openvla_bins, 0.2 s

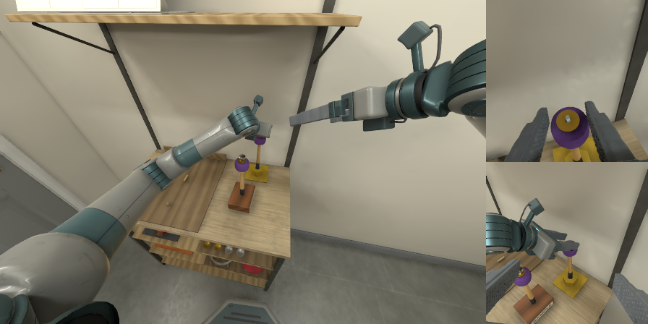R 189 -111 420, -38 -6 92, 92 -15 37, 128. L 76 -131 716, 29 -6 95, 93 25 -27, 50. Base. Camera 1511, 0 -73 -69

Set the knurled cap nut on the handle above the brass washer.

128 128 128 128 128 128 255 126 129 123 128 128 128 92 128 128 128
